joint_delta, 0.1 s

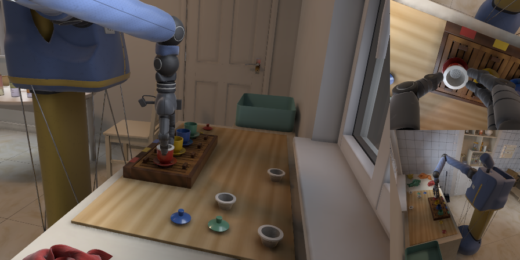R joints 103 72 -117 131 -76 -7 47, 510 -425 121, 0 0 -100, -18 98 0, 50, tips 0 -37 177, 15 36 178, -15 36 178. Torso joints 753. Base. Camera 761 -1348 475, -16 94 -30, 98 18 4

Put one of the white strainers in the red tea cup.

R500498499501498497498503t500498500i500502500m500502500
